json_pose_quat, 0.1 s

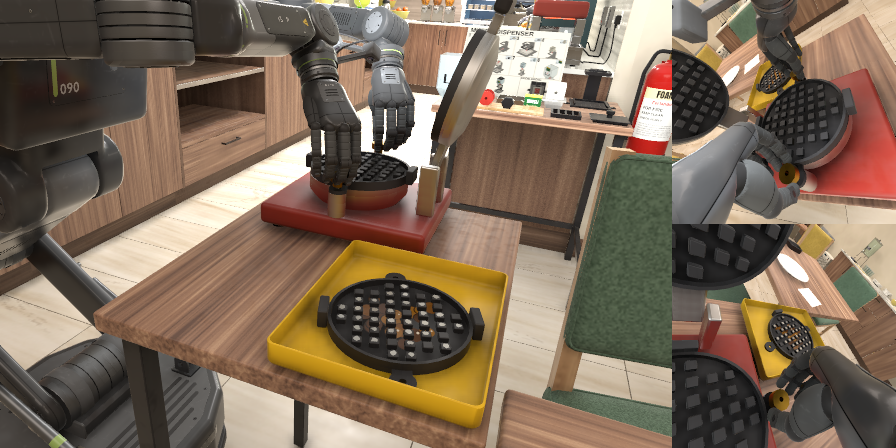R 520 73 868, 0 0 -100, 70 -71 0, 26, tips 16 27 125, 21 68 126, 4 66 125, -12 62 121, -28 64 109. L 519 283 867, 0 1 -100, -47 88 0, 24, tips 16 -28 124, 21 -68 125, 4 -66 125, -13 -63 122, -27 -65 109. Base. Camera 784 -612 1116, -33 85 -42, 92 38 5
{"right": {"position": [0.520, 0.073, 0.868], "rotation": [0.001, -0.925, -0.381, -0.002], "gripper": 0.026, "thumb": [0.016, 0.027, 0.125], "index": [0.021, 0.068, 0.126], "middle": [0.004, 0.066, 0.125], "ring": [-0.012, 0.062, 0.121], "little": [-0.028, 0.064, 0.109]}, "left": {"position": [0.519, 0.283, 0.867], "rotation": [0.001, -0.241, 0.971, 0.003], "gripper": 0.024, "thumb": [0.016, -0.028, 0.124], "index": [0.021, -0.068, 0.125], "middle": [0.004, -0.066, 0.125], "ring": [-0.013, -0.063, 0.122], "little": [-0.027, -0.065, 0.109]}, "base": [0.000, 0.000, 0.000]}

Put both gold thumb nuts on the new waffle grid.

{"right": {"position": [0.518, 0.073, 0.868], "rotation": [0.001, -0.838, -0.546, -0.001], "gripper": 0.032, "thumb": [0.015, 0.022, 0.125], "index": [0.021, 0.070, 0.126], "middle": [0.004, 0.069, 0.125], "ring": [-0.012, 0.070, 0.121], "little": [-0.028, 0.073, 0.109]}, "left": {"position": [0.519, 0.281, 0.868], "rotation": [0.000, -0.417, 0.909, 0.003], "gripper": 0.032, "thumb": [0.015, -0.023, 0.124], "index": [0.021, -0.071, 0.125], "middle": [0.004, -0.070, 0.125], "ring": [-0.013, -0.071, 0.122], "little": [-0.027, -0.073, 0.109]}}
